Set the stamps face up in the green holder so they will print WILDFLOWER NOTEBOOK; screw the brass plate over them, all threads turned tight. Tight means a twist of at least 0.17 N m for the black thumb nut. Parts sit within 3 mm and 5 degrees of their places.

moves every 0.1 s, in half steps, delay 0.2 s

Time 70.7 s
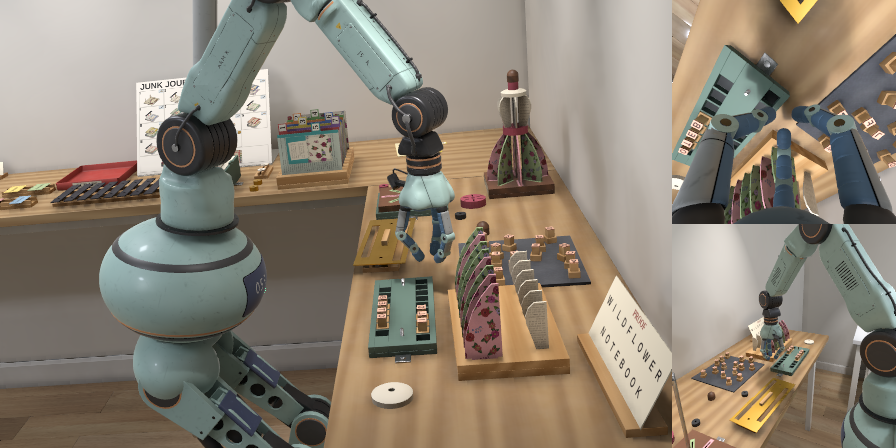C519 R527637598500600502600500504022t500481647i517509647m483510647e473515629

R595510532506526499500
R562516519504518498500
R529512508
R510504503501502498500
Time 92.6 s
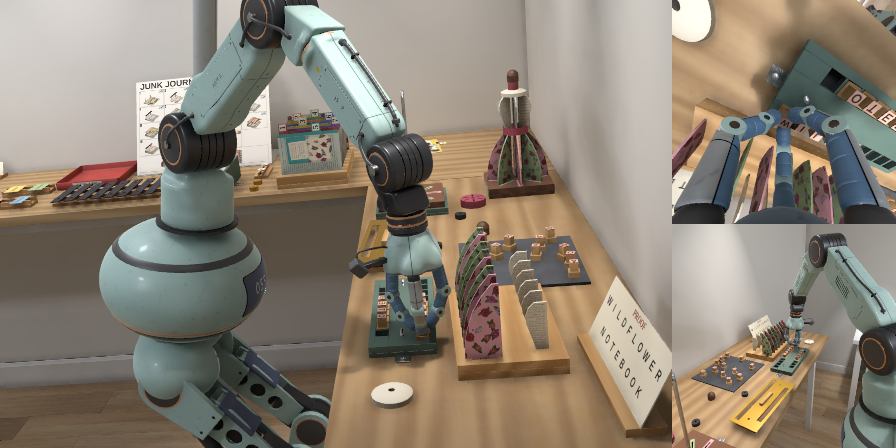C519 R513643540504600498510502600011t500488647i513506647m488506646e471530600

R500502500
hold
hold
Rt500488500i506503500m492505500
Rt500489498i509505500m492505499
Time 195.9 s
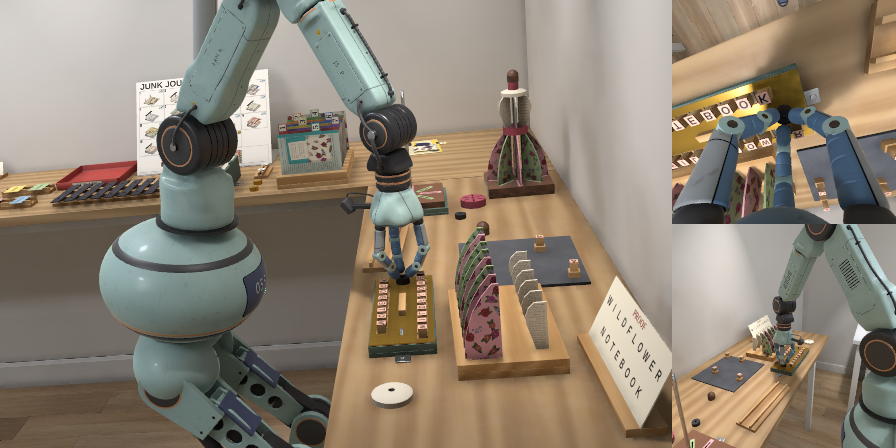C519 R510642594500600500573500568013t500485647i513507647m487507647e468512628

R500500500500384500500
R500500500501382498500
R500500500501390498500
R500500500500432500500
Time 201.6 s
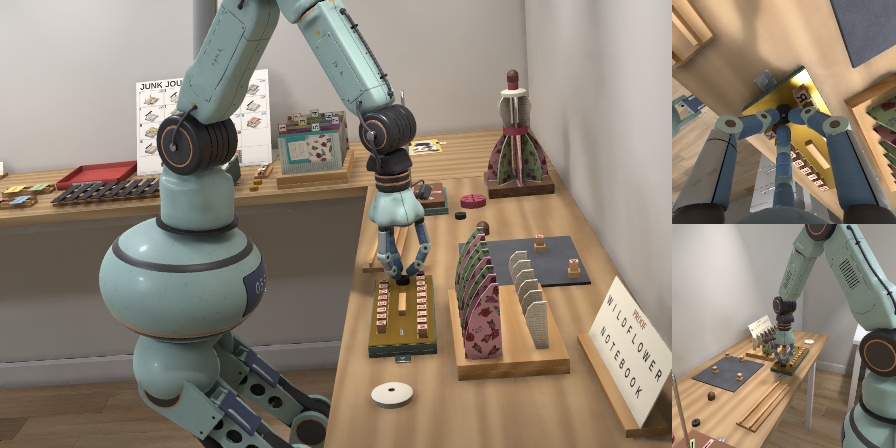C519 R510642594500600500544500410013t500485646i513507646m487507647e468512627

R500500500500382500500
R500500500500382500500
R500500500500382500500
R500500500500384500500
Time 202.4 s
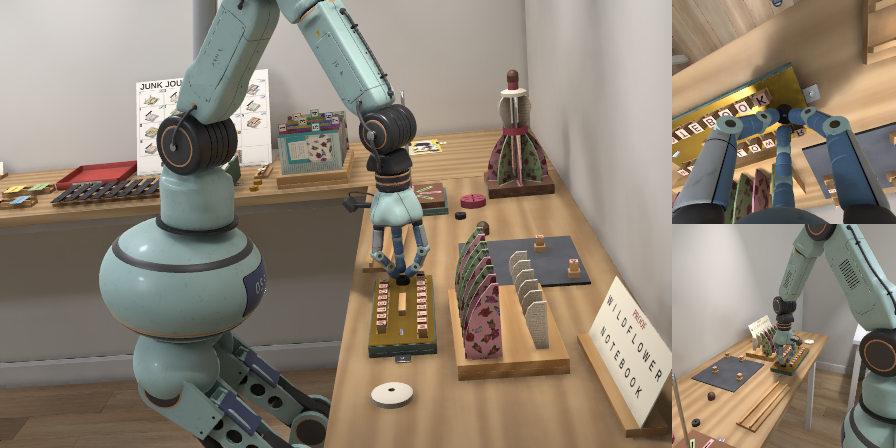C519 R510642594500600500586500551013t500485646i513507646m487507647e468512627

R500500500500382500500
R500500500500384500500
R500500500500384500500
R500500500498392499500
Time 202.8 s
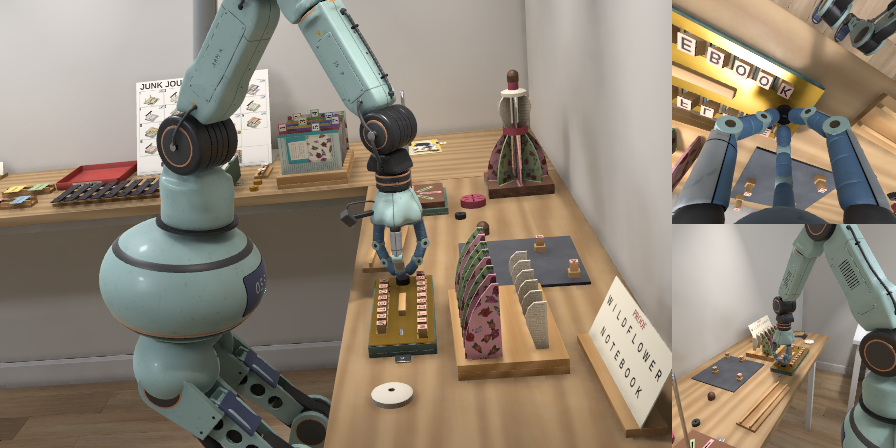C519 R510642594500600500505500600013t500485646i513507646m487507647e468512627

R500500500498432499500
R499500502500474500500
hold
R500500500
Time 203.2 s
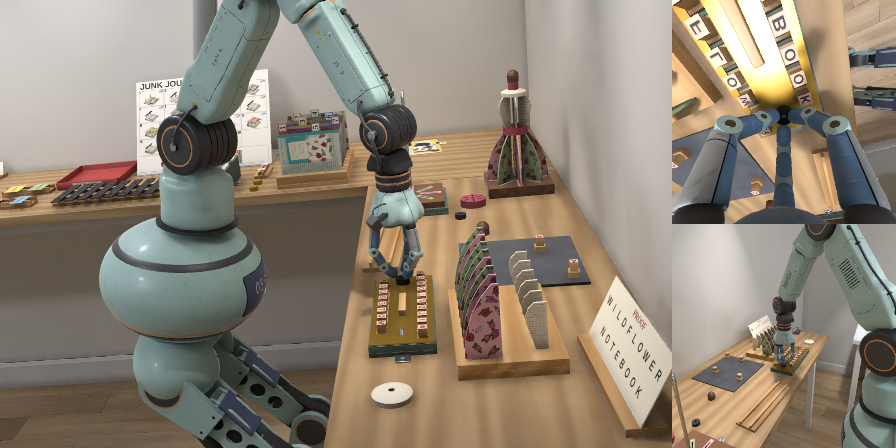C519 R510642594500600499445500584013t500485646i513507646m487507647e468512628

R500502500
R500508500
R500514500500508500500
R500512500500550500500
R498508499500594500500
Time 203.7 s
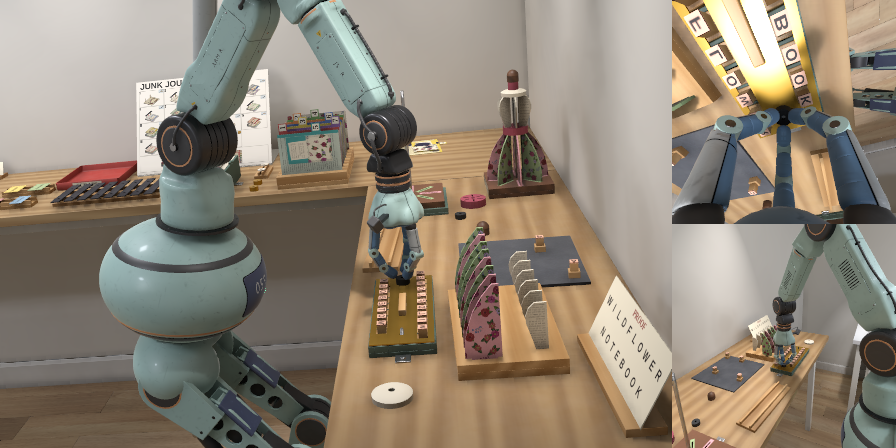C519 R510643594500600500444500583013t500485646i513507646m487507647e469512627

R500508497500612500500m499500501
R500508497500618500500
R498508499499620502500
R498508499500620503500t500500501
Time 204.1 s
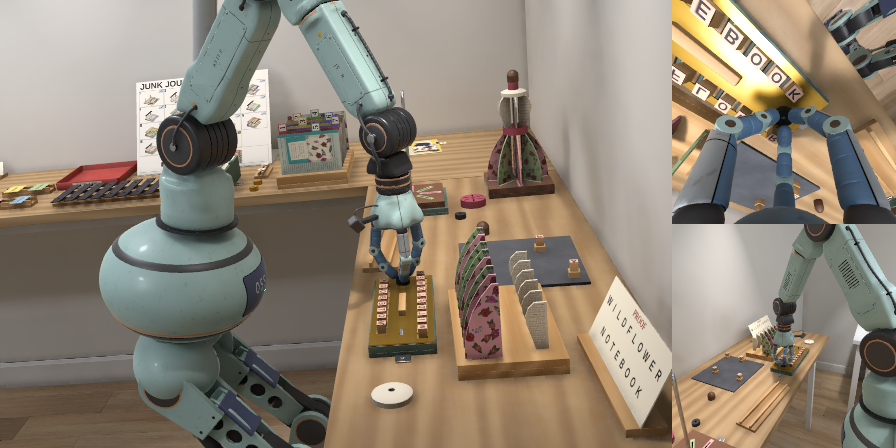C519 R510644594500600500497500600013t500485646i513507646m488508646e469512627

R498508499502618501500i499501501m498499502
R498508499500620500500
R498508499499622502500i498501501
R500508500500620503500m497498501
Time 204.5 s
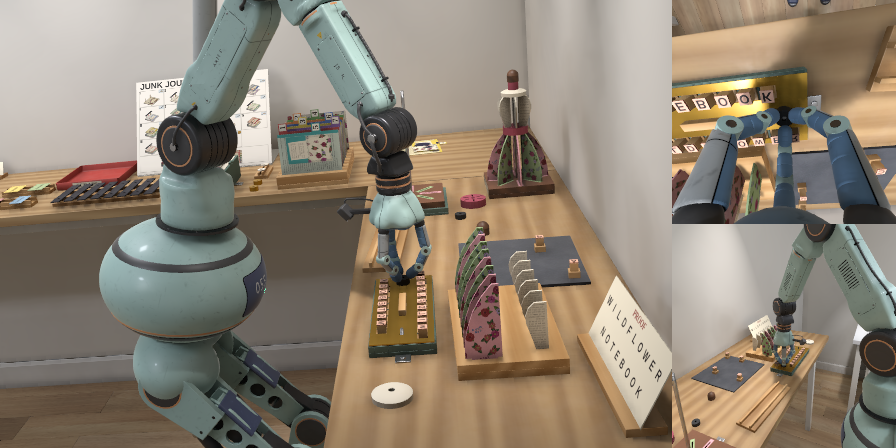C519 R510644594500600500567500574013t500485647i514507646m488508646e469513627

R500510500502618501500m497498501
R498510499500620500500i498501500
R498510499500618500500m497499502
R498510499502620501500
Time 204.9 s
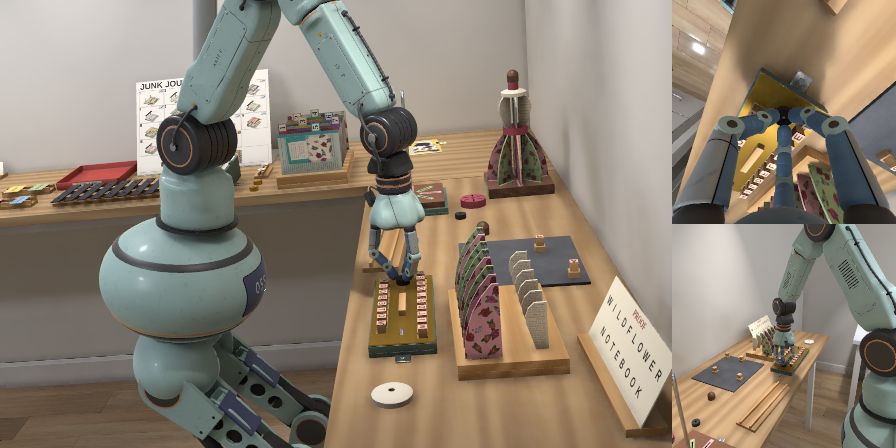C519 R510644594500600500600500495013t500485647i513507647m488507646e469513627

R498510499502618501500
R497510500502620501500t500500499i498501499
R497510500502618501500i498502499m496500502
R497510500502620501500
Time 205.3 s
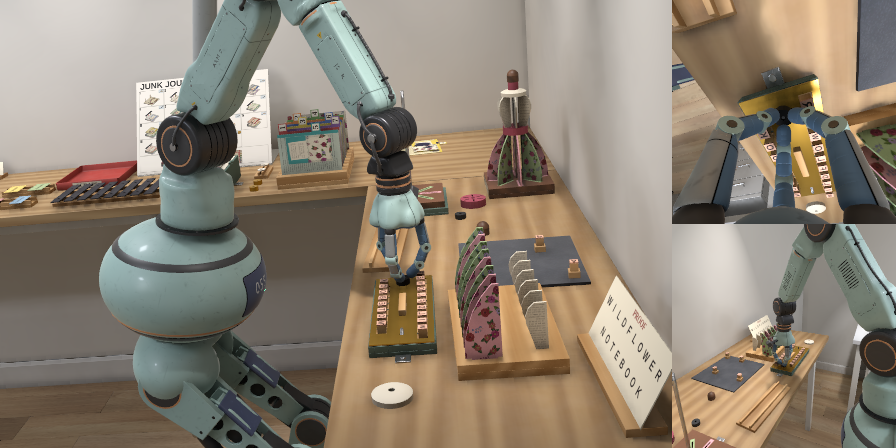C519 R510644594500600500551500414013t500485647i513507647m488507646e469513627

R499510502499618502500
R499510502499618502500
R500508500500618500500t500501500m495501502
R500508500501618498500
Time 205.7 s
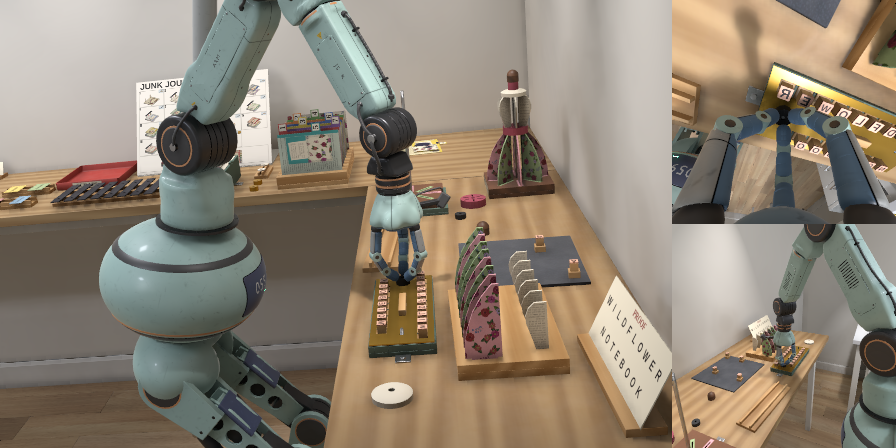C519 R510644594500600500466500406012t500485646i512507646m488506646e469513627

R500510500500620500500
R500508500500620500500i500501500m495501502
R502508501500618500500i500501501
R500508500500610500500i501500501
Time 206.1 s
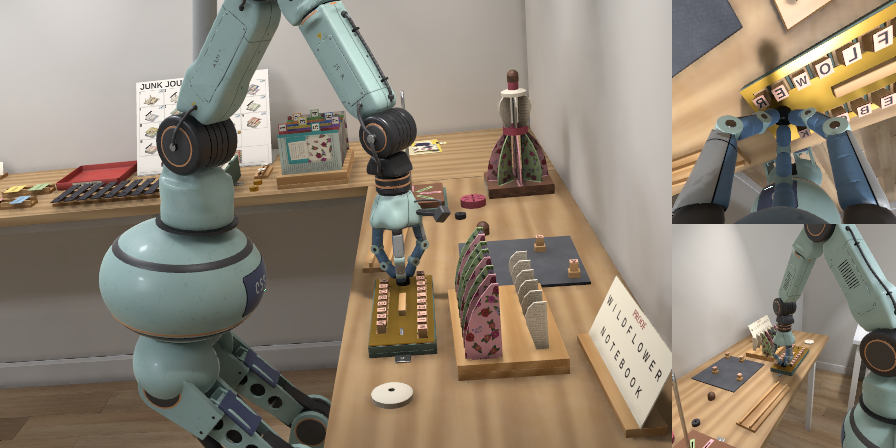C519 R510644594500600500410500456012t500485646i511508646m488507646e469513627

R500508500500570500500m495501502
R500508500500528500500m495501503
Ri502500501
Rt500499501i502499501
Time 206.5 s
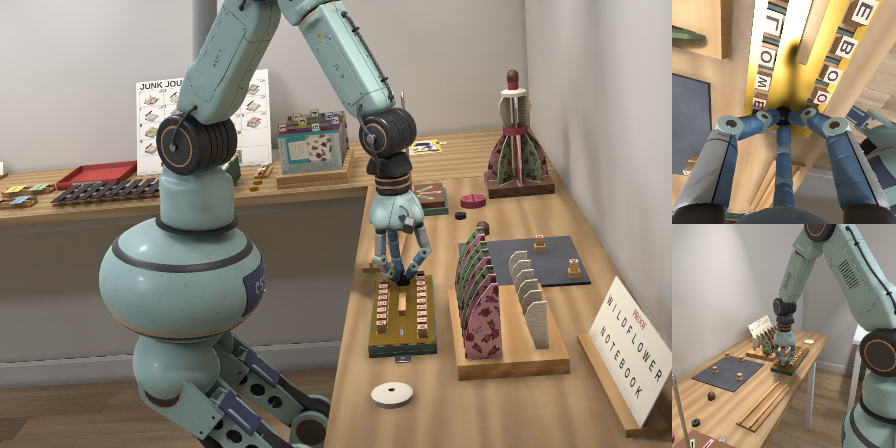C519 R510644594500600500407500537012t500486646i511508646m487507646e469513627

Rm495502503
R501500498
R501494498500492500500i503499501
R500494500500452500500i501500500m498501501
R500496500500408500500m503499499
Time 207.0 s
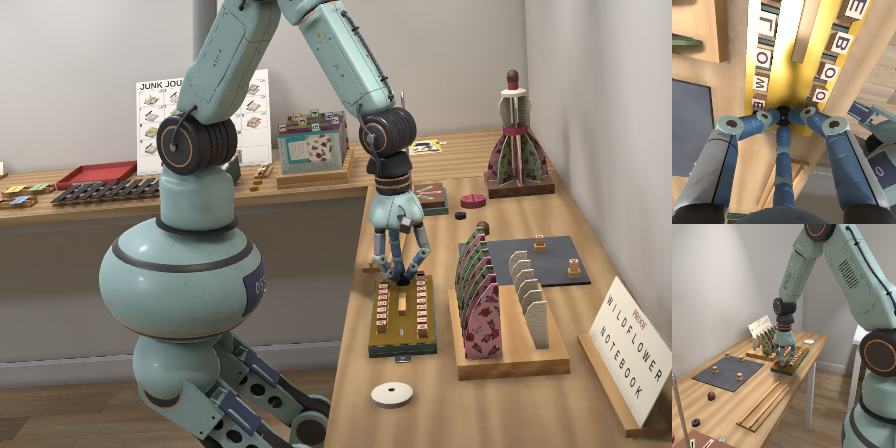C519 R510643594500600500408500538015t500485647i513507647m484508648e469512627

R500498500498386499500i499500500m504499498
R500500500498382499500i499500500
R500500500500382500500
R500500500500382500500
